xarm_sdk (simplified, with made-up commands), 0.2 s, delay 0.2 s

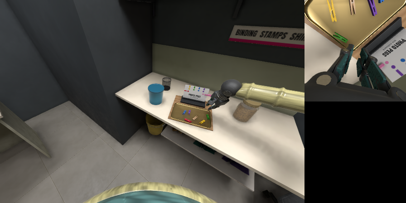R 734 -366 113, 43 -3 -90, 87 28 40, 20. Camera 135 6 622, 77 6 -64, 8 -100 0
arm.set_servo_cartesian([734.2, -366.4, 113.2, 156.1, 8.6, 104.1])
arm.set_gripper_position(153)

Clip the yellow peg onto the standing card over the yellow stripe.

arm.set_servo_cartesian([679.6, -322.4, 86.0, 168.7, 34.4, 117.5])
